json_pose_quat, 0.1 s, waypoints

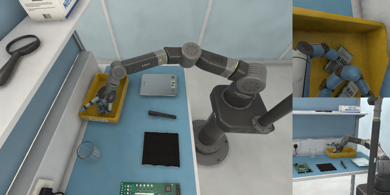R 793 146 909, 47 46 -75, 70 -72 0, 29, tips 0 -19 133, 115 0 129, 0 26 132, 20 0 94. Camera 467 516 1582, 10 -56 -82, -99 -7 -7
{"arm": {"position": [0.793, 0.146, 0.909], "rotation": [0.135, -0.867, -0.351, -0.328], "gripper": 0.029, "thumb": [0.000, -0.019, 0.133], "index": [0.115, 0.000, 0.129], "middle": [0.000, 0.026, 0.132], "ring": [0.020, 0.000, 0.094]}}

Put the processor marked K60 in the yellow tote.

{"arm": {"position": [0.793, 0.146, 0.896], "gripper": 0.014, "thumb": [0.000, -0.017, 0.131], "middle": [0.000, 0.021, 0.130]}}
